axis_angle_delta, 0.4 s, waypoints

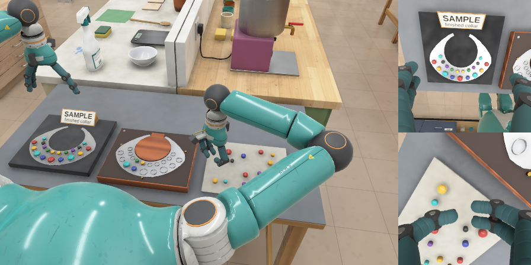R 431 -214 67, 0 1 -100, 75 66 1, 16, tips 0 -17 129, 12 16 131, -12 16 131. L 500 304 232, 0 0 -100, 0 -100 0, 126, tips 0 75 145, 12 -74 147, -12 -74 147. Base. Camera -206 -265 757, 73 11 -67, 15 -99 0

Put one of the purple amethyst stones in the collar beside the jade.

right position: 1.2 -13.1 -2.8; rotation: -0.10 0.03 0.99 4.9; gripper: 1.6; thumb: 0.0 0.0 0.0; index: 0.0 0.0 0.0; middle: 0.0 0.1 0.1
left position: 0.0 0.0 -0.1; rotation: 0.60 0.80 -0.01 0.1
base: 0.0 0.0 0.0
